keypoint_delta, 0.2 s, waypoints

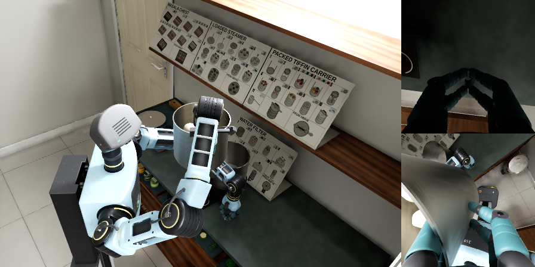R 45 708 806, -2 95 30, 8 30 -95, 0, tips 18 -7 129, 19 7 131, -19 8 131, -19 -5 130. L 190 1256 957, -6 100 -1, 72 4 -69, 0, tips 19 7 130, 19 -7 131, -19 -7 130, -19 7 130. Base. Camera 1317, 3 62 78, 100 -5 0

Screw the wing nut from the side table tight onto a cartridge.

R500497495499496509499498509t500526482i500459465m500460466r500538466 L472488490443492486431481482t500485493i500522487m500521488r500479488 B500500500
